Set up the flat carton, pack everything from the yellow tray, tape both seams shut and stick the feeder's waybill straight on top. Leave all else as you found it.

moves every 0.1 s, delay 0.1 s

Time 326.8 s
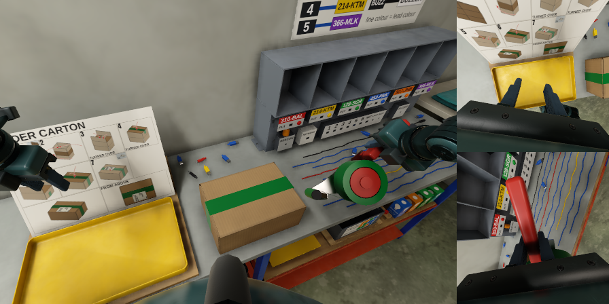C544 R598605356502577564561549438022e632557255 L407598324500597526600500500046e368546246 E500544

R523522478484523513500
R522522477484523513500
R522523477484523513500
R521523477484523513500
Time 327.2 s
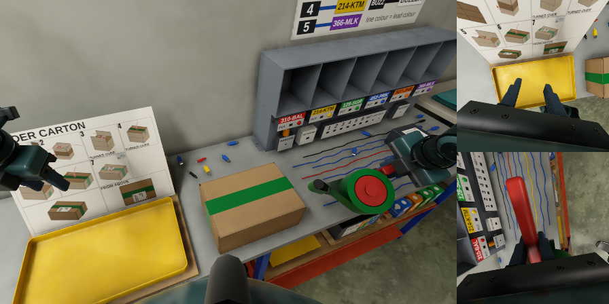C544 R607615347505590543528540413022e632557253 L407598324500597526600500500046e368546246 E500544

R520520479485521512500
R512512486490513508500
hold
R499499499499501501500
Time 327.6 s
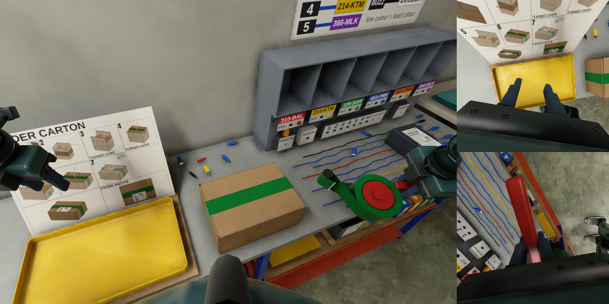C544 R614622340500597526500526403022e632557253 L407598324500597526600500500046e368546246 E500544

hold
R499498500500500502500
hold
hold
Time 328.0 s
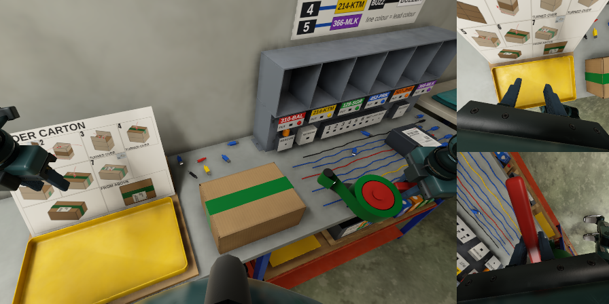C544 R614622340500597526500526403022e632557253 L407598324500597526600500500046e368546246 E500544

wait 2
B500499500
B501497501
R500499500 B502493502
B503488503
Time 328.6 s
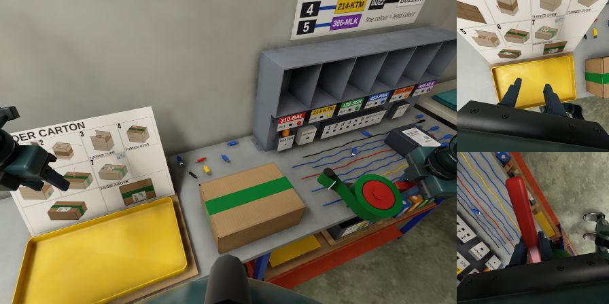C544 R614622340500597526500526403022e633557254 L407598324500597526600500500046e368546246 E500544

B504484504
B506481505
B507478505
B507475506
